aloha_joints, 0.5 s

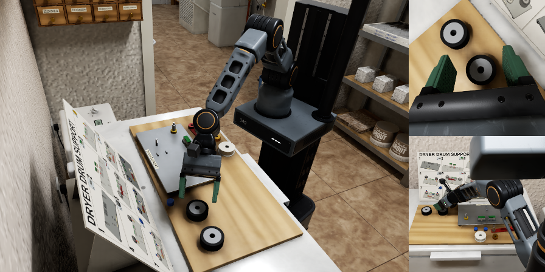R joints -15 43 85 77 21 86, 676 231 81, 57 52 -64, 67 -74 0, 72. Torso joints 458. Camera 1056 629 657, -57 -58 -58, -74 67 6
[-0.257, 0.742, 1.489, 1.339, 0.373, 1.499, 0.76, 0.458]

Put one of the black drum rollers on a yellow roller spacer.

[-0.256, 0.776, 1.494, 1.429, 0.367, 1.401, 0.76, 0.458]
